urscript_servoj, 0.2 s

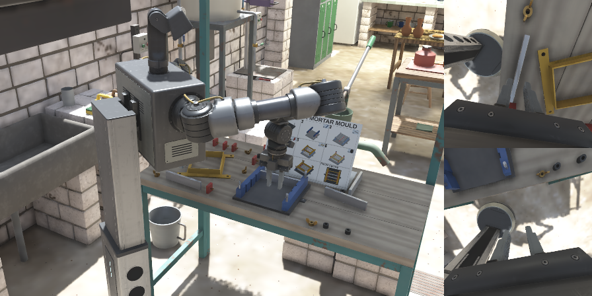R joints 103 27 -121 129 -63 -6 -25, 403 -200 1071, 0 0 -100, 53 -85 0, 32. L joints 75 44 -121 141 -70 -38 121, 263 291 961, 0 0 -100, 88 48 0, 24. Torso joints 918. Base. Camera -505 -1402 1933, 45 78 -43, 87 -49 1
servoj([1.7949, 0.4699, -2.1130, 2.2444, -1.1001, -0.1091, -0.4405]) # right
rq_move(181) # right
servoj([1.3095, 0.7726, -2.1134, 2.4583, -1.2191, -0.6715, 2.1106]) # left
rq_move(200) # left
set_torso([0.918])
set_base([0.000, 0.000, 0.0000])

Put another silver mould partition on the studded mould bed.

servoj([1.7944, 0.4689, -2.1128, 2.2404, -1.0999, -0.1069, -0.4430]) # right
servoj([1.2763, 0.7846, -2.1059, 2.4234, -1.1957, -0.6863, 2.0576]) # left
set_base([0.000, 0.000, 0.0005])
